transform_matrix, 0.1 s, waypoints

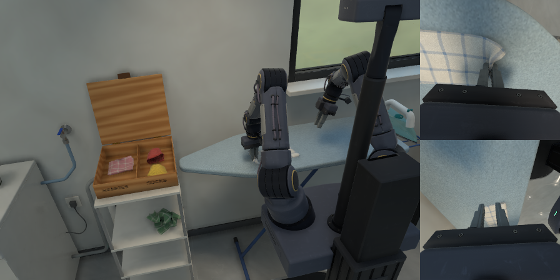R 487 -181 1011, 0 31 -95, -100 7 2, 22. L 473 143 893, 0 -3 -100, -7 100 -3, 6. Base. Camera -654 527 1745, 84 -13 -53, -20 -98 -7
right matrix: -0.078 -0.997 -0.001 0.487 -0.948 0.074 0.308 -0.181 -0.307 0.025 -0.951 1.011; gripper: 0.022
left matrix: -0.998 -0.070 0.002 0.473 -0.070 0.997 -0.029 0.143 0.000 -0.029 -1.000 0.893; gripper: 0.006
base: 0.000 0.000 0.000

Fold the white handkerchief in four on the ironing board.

left matrix: -0.998 -0.070 -0.002 0.472 -0.070 0.997 -0.025 0.138 0.003 -0.025 -1.000 0.888
base: 0.000 -0.001 0.000
